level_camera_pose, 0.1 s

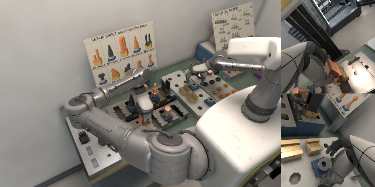R 353 900 988, 1 100 0, -94 1 34, 67, tips 12 9 134, 26 92 136, 7 92 136, -11 44 71. L 12 852 653, 0 100 -1, -50 1 86, 32, tips 15 -26 134, 26 -74 135, 8 -75 136, -11 -47 60. Base. Camera 975, 0 71 70, 100 0 0
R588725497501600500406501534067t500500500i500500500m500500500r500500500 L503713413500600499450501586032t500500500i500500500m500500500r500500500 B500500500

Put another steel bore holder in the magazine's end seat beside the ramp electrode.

R588725497500600500406500534065t500502500m500498500 L503712413500600499450500586017t502470490i498516495m499515495
